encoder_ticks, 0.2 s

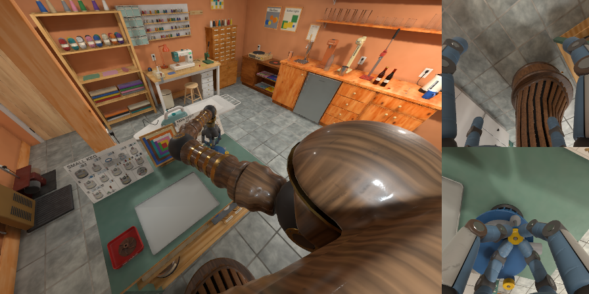R joints -16 73 96 67 -76 -78 58, 777 -457 1007, 0 0 -100, -36 -93 0, 21, tips 0 -20 177, 21 0 177, 0 20 177, -20 0 177. L joints 2 -48 51 121 35 -86 150, 49 563 866, 0 0 -100, 97 23 0, 195, tips 0 110 179, 110 0 179, 0 -110 179, -110 0 179. Torso joints 546. Base. Head -36 46. Camera 99 -47 1792, 56 -41 -72, -59 -81 0
1864,2873,3135,2807,1185,1156,2710,21,0,-20,177,21,0,177,0,20,177,-20,0,177,2067,1499,2626,3430,2451,1064,3754,195,0,110,179,110,0,179,0,-110,179,-110,0,179,546,0,0,2048,1638,2570

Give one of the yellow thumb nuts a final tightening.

1864,2884,3152,2808,1169,1167,2981,6,0,-9,171,3,0,168,0,2,168,-2,0,167,2067,1499,2626,3430,2451,1064,3754,195,0,110,179,110,0,179,0,-110,179,-110,0,179,546,0,0,2048,1638,2570
